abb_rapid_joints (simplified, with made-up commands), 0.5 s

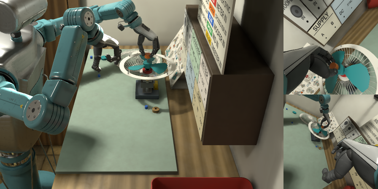R joints 113 44 -49 107 98 -98 23, 468 -164 1145, 0 0 -100, 71 71 0, 40, tips 15 9 115, 15 84 117, 6 44 74. L joints 106 44 -70 98 69 -84 41, 613 205 1014, 0 1 -100, -99 17 0, 21, tips 15 -27 124, 24 -62 125, 6 -64 125. Torso joints 191. Base. Camera 573 -1144 1671, 1 84 -54, 100 -1 1
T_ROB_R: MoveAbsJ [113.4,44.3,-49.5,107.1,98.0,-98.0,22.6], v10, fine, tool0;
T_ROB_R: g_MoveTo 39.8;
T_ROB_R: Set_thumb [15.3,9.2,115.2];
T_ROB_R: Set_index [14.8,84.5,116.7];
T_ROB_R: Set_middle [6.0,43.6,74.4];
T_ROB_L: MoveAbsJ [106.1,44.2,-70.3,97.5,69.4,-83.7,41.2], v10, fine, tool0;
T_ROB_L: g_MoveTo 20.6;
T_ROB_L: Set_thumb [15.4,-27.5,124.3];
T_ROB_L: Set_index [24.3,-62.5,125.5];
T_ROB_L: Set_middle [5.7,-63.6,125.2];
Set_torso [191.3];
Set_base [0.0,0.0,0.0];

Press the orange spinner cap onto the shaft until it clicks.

T_ROB_R: g_MoveTo 39.3;
T_ROB_R: Set_thumb [15.1,9.3,115.2];
T_ROB_R: Set_middle [6.0,43.6,74.3];
T_ROB_L: MoveAbsJ [104.3,44.6,-70.8,99.0,68.0,-82.4,42.4], v40, fine, tool0;
T_ROB_L: g_MoveTo 5.6;
T_ROB_L: Set_thumb [17.0,-40.3,121.3];
T_ROB_L: Set_index [22.8,-55.3,123.2];
T_ROB_L: Set_middle [6.4,-59.1,122.9];
Set_base [0.0,-0.1,0.0];
